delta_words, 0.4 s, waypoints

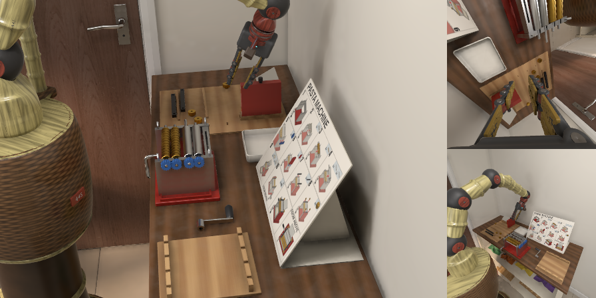R 9 809 1685, -32 89 32, -90 -40 20, 34. Base. Camera 1026, -2 52 85, 100 5 0

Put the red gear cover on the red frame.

R right 54 down 10 away 133 tipnear 13 ccw 17 tipright 19 B500500500
